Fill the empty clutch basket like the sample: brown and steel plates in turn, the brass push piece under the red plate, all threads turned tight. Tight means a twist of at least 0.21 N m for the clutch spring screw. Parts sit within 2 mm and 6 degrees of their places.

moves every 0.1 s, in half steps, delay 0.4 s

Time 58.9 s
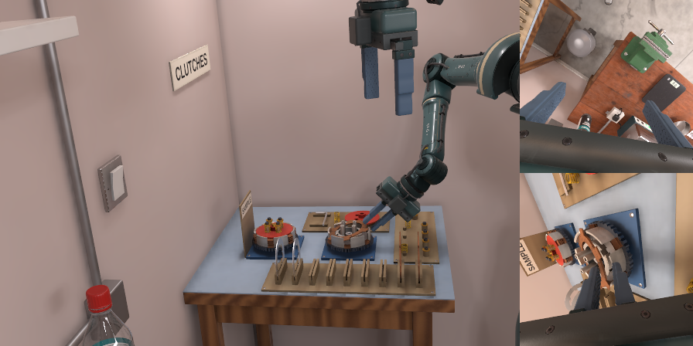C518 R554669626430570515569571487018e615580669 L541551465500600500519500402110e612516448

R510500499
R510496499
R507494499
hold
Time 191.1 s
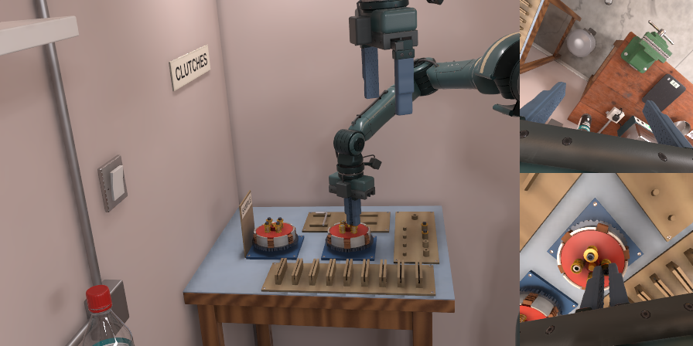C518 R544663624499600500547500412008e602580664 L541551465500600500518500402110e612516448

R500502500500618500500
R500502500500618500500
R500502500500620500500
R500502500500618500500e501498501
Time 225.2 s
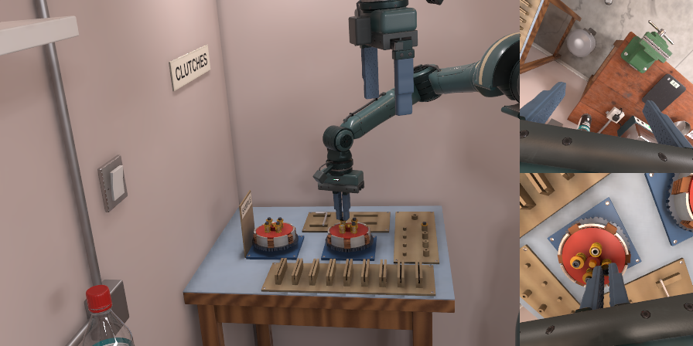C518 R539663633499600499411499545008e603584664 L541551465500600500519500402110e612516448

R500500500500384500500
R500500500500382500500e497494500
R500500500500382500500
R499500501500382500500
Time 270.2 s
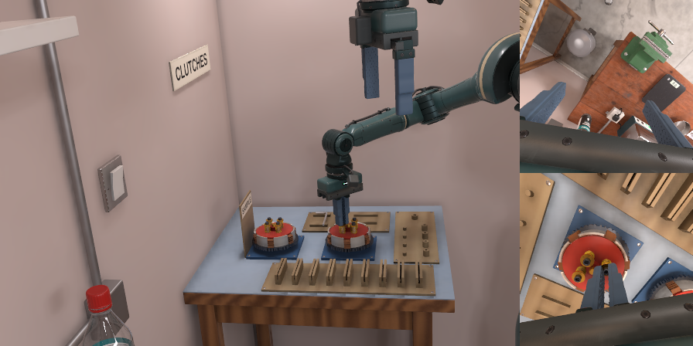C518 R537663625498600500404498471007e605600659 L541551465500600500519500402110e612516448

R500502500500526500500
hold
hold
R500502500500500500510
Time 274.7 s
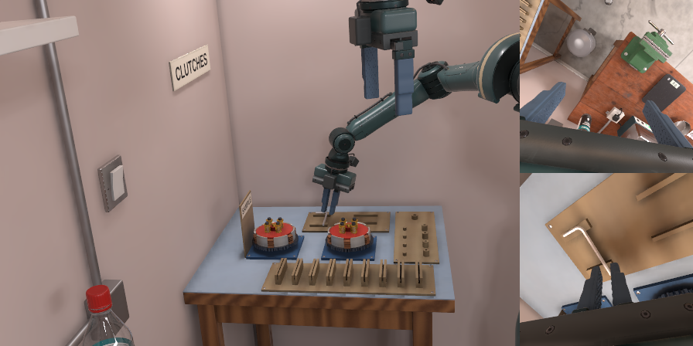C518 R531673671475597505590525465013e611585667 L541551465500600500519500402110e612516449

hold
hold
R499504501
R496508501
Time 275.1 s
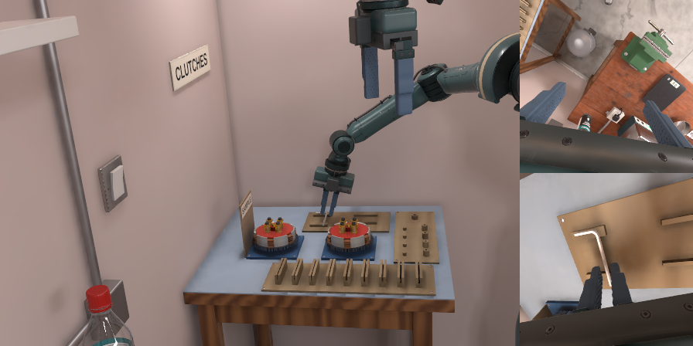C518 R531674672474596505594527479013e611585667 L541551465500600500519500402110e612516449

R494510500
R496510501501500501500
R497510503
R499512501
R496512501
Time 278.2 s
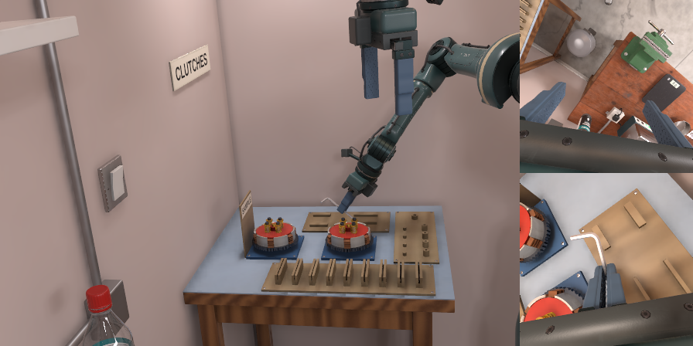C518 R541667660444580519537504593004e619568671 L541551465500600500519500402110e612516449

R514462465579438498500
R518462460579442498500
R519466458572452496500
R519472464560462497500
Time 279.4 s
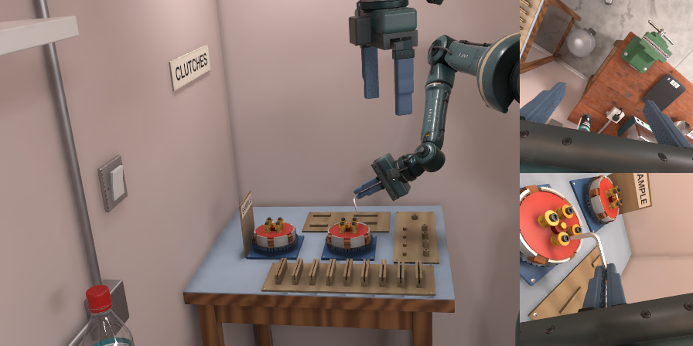C518 R550651644419549531455413519004e619568671 L541551465500600500519500402110e612516449

R497514503513500529500
R499514501514500530500
R499510501512500525500
R500506500505500514500
R500502500501500504500
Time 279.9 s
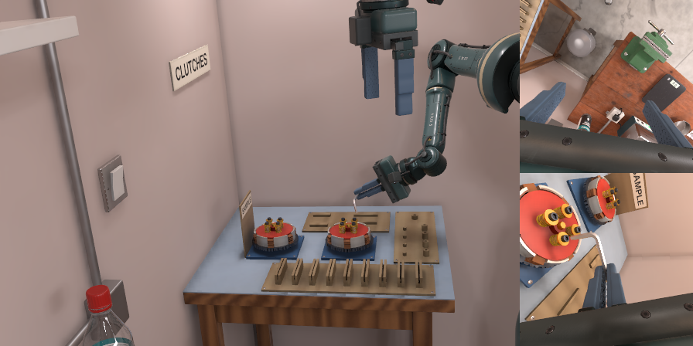C518 R550652644414538533465408514004e619575670 L541551465500600500519500402110e612516448

hold
hold
hold
R500502500
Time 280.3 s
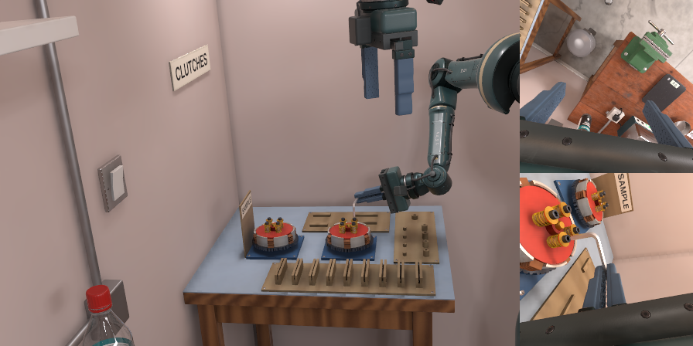C518 R550654644410526535475404509004e619582670 L541551465500600500519500402110e612516449

R501504499
R501506499
R500506500
R500506500
R500504500
R500504500
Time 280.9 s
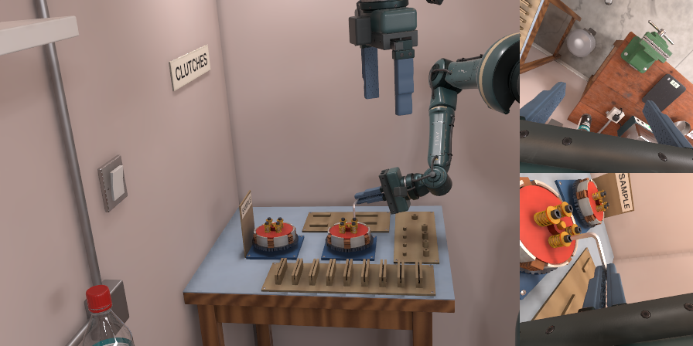C518 R550654644410526535475404509004e619583670 L541551465500600500519500402110e612516449

R501504499500502500500
R509504498500516500500
R516502494501532499500
R519500491501542499500
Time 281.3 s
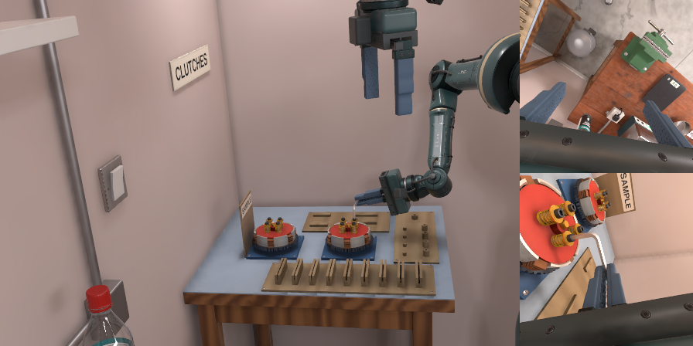C518 R550656644410526535475404509004e619584669 L541551465500600500519500402110e612516449

R519502488500544497500e488566475
R516502488500540497500e484558474
R513502491500532500500
R507502493500518500500
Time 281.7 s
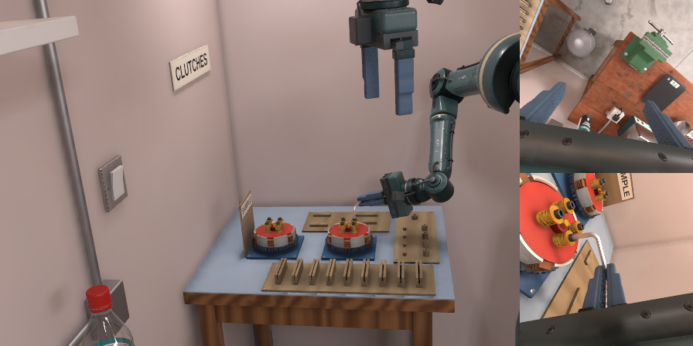C518 R552656643419526553478403514004e618593667 L541551465500600500519500402110e612516449

hold
hold
hold
hold
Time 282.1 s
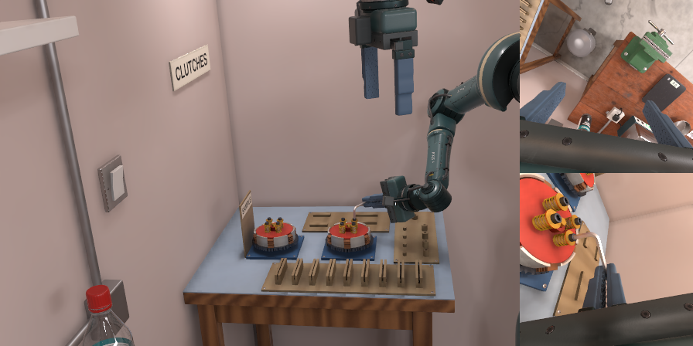C518 R555656641434526571482403519004e616603662 L541551465500600500518500402110e612516448

R496500504497490494500
R493500507495482491500
R494496505497486494500
R497490503
R499486501
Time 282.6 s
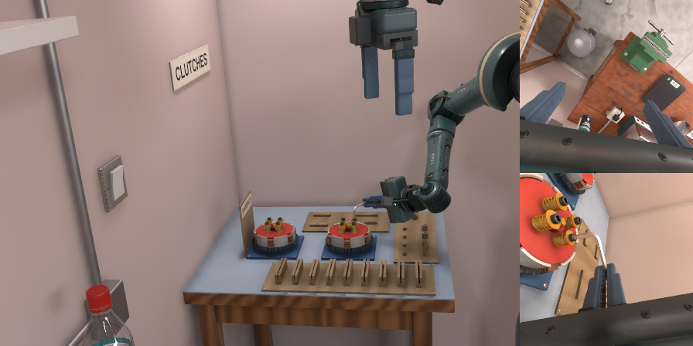C518 R555656641433528569480404519004e616601663 L541551465500600500519500402110e612516448

R497486503500498503500
R490490507499482501500
R482496510500462500500
R477500510500444500500
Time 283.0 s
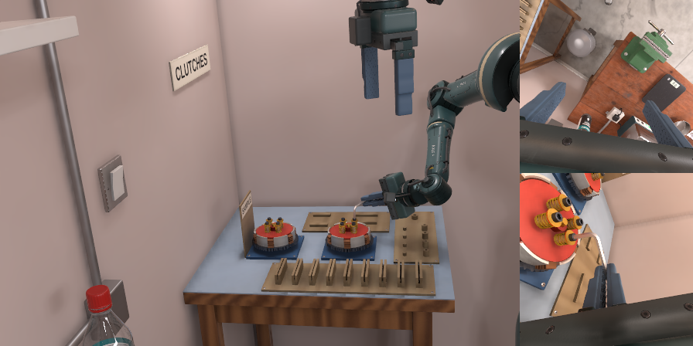C518 R554654642429531564476405519004e617596665 L541551465500600500519500402110e612516448

R473500509500434500500
R469500504500432500500
R469500501500432500500
R470500497499432499500
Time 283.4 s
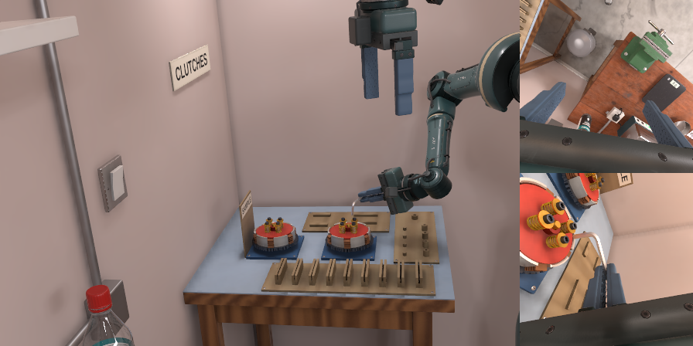C518 R550653644415530543473405512004e618584669 L541551465500600500519500402110e612516448

R472500493499434499500
R479500492499446499500
R486502494500462500500
R492500494500480500500
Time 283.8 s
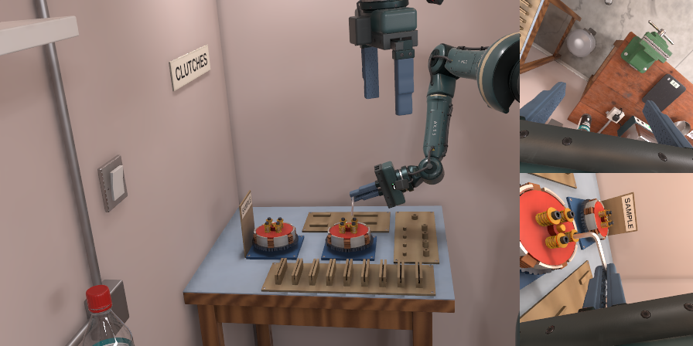C518 R545653645405530502470405499004e619569671 L541551465500600500519500402110e612516448

hold
hold
hold
hold
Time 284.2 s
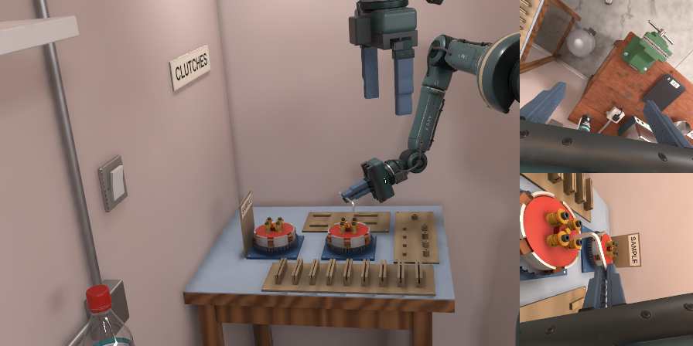C518 R540653644410531469471405488004e619568671 L541551465500600500519500402110e612516448

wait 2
R500504500503502492500
R501506501505502485500
R501506501506502483500
R501504501505502485500
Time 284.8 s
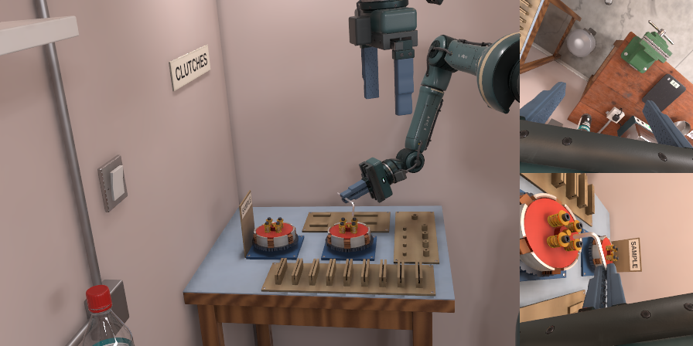C518 R540653643411532469470405488004e619567671 L541551465500600500519500402110e612516448

R500504500503500492500
hold
R500504500
R500504500
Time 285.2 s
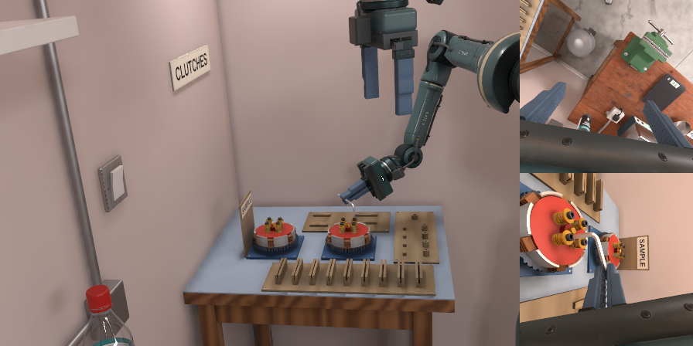C518 R541654644414543472459410485004e619563670 L541551465500600500519500402110e612516448

R500506500
R500506500
R500506500
R501504501500504500500
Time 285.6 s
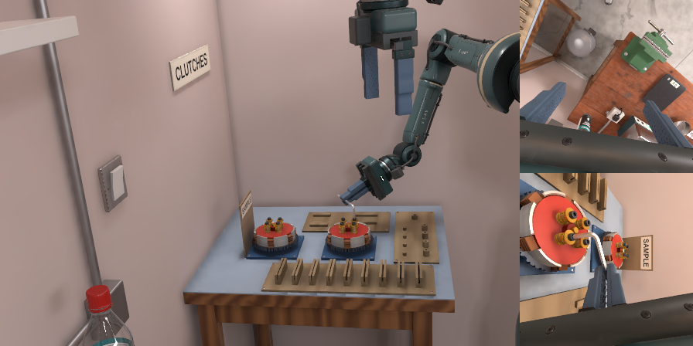C518 R540655644415544472459410484004e619564670 L541551465500600500519500402110e612516448

R506502503500516500500
R513502505500530500500
R518500505500538500500
R520500504500542500500
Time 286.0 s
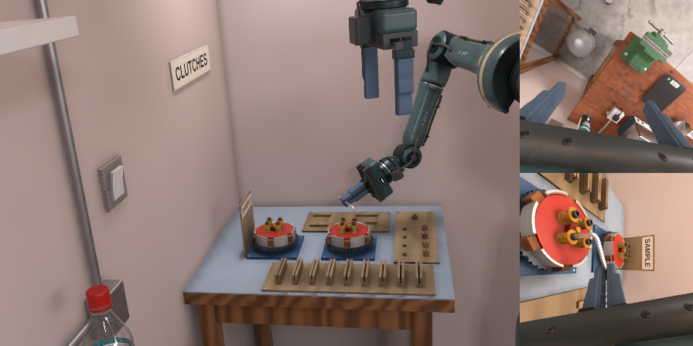C518 R541656644414543474459410485004e619565670 L541551465500600500519500402110e612516448

R521502502500542500500
R520502501499540499500
R518502499499536499500
R517502498500528500500
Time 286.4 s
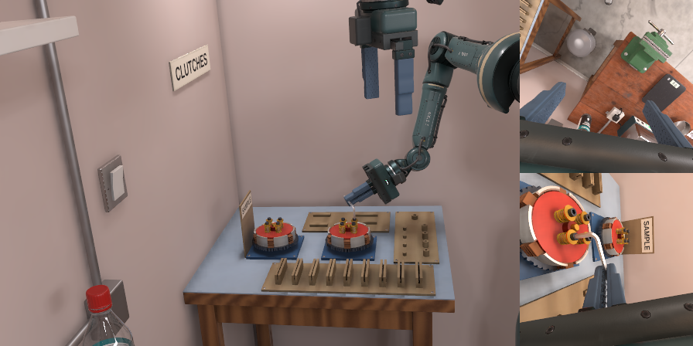C518 R545656645410543500457410498004e619566671 L541551465500600500519500402110e612516448

R513502499500516500500
R507502499
hold
hold
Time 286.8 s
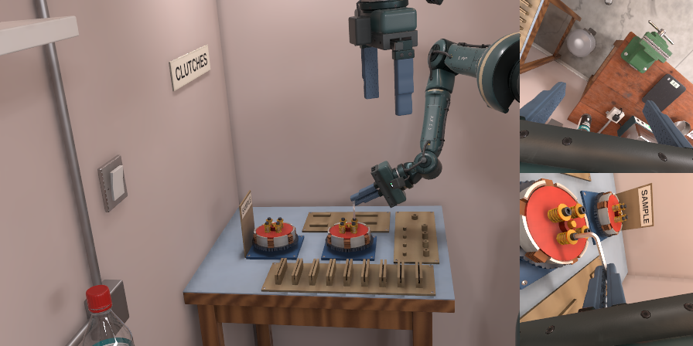C518 R548656645412542522458409508004e619572671 L541551465500600500519500402110e612516448

hold
R509502498499510499500
R516502497499522499500
R517502495500528500500
R519502494500530500500
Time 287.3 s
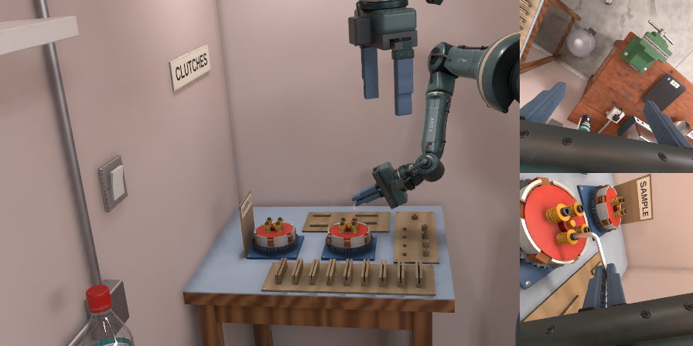C518 R548656645413543524458410509004e619572671 L541551465500600500519500402110e612516448

R517502492499526499500
R515502492499520499500
hold
hold
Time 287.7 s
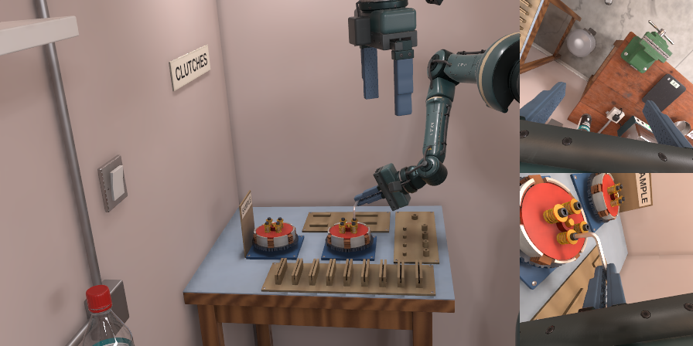C518 R551656644420542542461409518004e618580670 L541551465500600500519500402110e612516448

hold
hold
hold
R509502495499508499500
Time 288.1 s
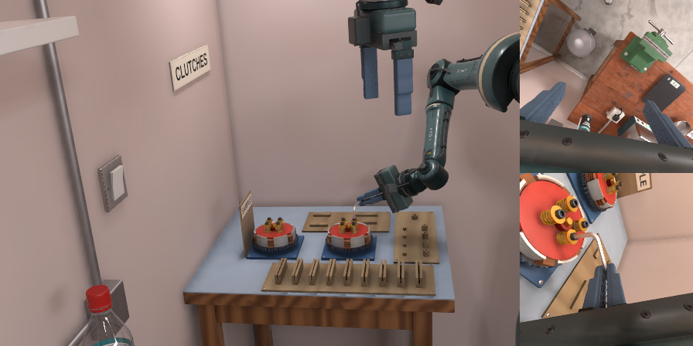C518 R552656643423543547463410520004e618583669 L541551465500600500519499402110e612516448

R512502492499516499500
R512502492497516500500
R510502493499512501500
hold
R506502495499502499500
R506502495
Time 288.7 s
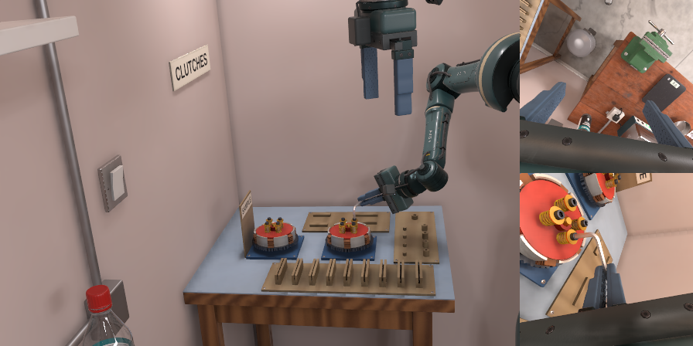C518 R553656643428543554465410524004e617587668 L541551465500600500519499402110e612516448

hold
hold
R500502500500490500500
R493500504500482500500
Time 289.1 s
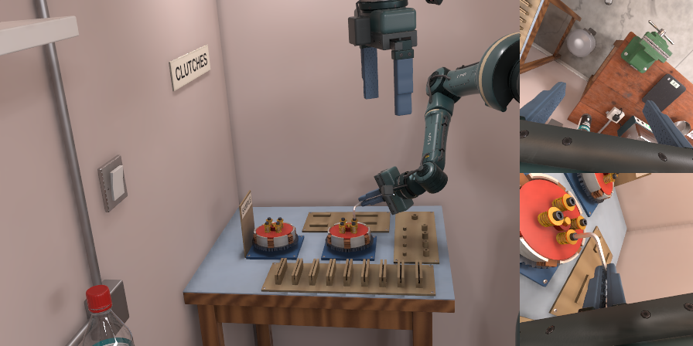C518 R553656643429543556465410525004e617589668 L541551465500600500519499402110e612516448

R493496504500486500500
R496490504
R499486501
R496482501501498501500
R486484499500488503500
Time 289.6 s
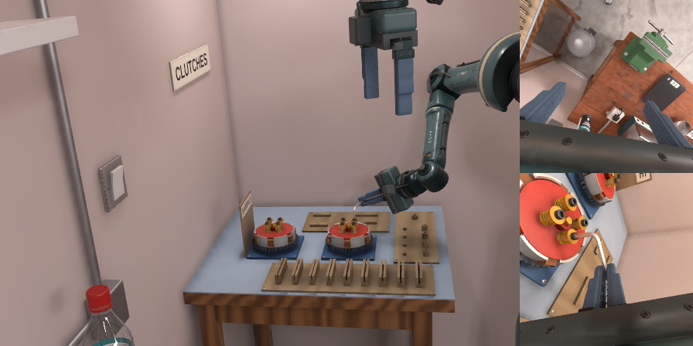C518 R552656643425543550463410522004e618585669 L541551465500600500519500402110e612516448

R473496494499476501500
R462502491500466500500
R455502489500460500500
R457502488500458500500
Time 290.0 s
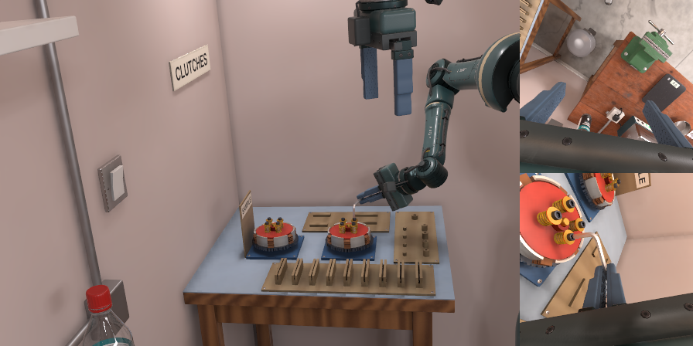C518 R551653643423543547462410520004e618581669 L541551465500600500518500402110e612516448

R458502487499460501500
R468500489499470501500
R478500490500480500500
R487500495500490500500
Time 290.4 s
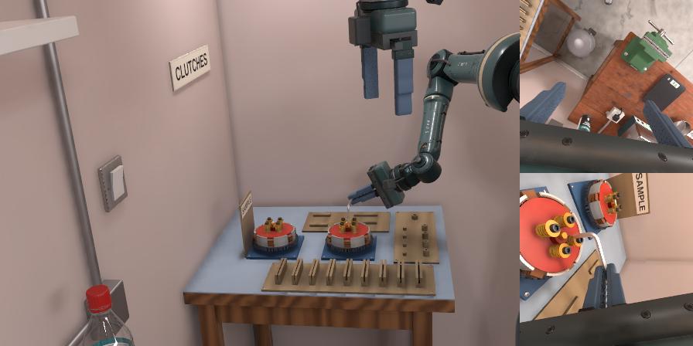C518 R542653641413543523458410508004e618575670 L541551465500600500519500402110e612516448

R496500498500496500500
hold
hold
hold
